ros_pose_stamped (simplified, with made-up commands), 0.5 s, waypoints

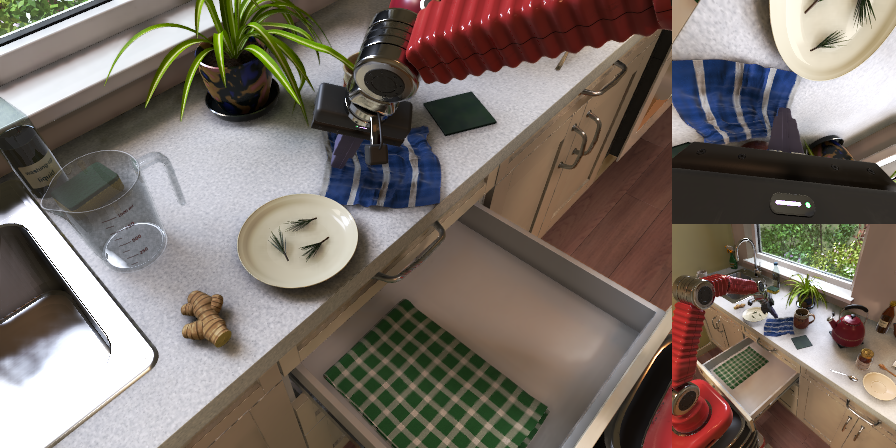R 732 126 335, 46 -9 -88, 71 63 31, 0. Camera 292 552 882, 48 -44 -76, -73 -68 -7
pose: {position: {x: 0.7323, y: 0.1261, z: 0.3350}, orientation: {x: 0.425, y: 0.872, z: 0.062, w: 0.235}}
gripper: {position: 0.0000}

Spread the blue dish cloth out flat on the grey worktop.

pose: {position: {x: 0.7323, y: 0.1562, z: 0.3222}, orientation: {x: 0.469, y: 0.861, z: 0.166, w: 0.103}}
gripper: {position: 0.0003}
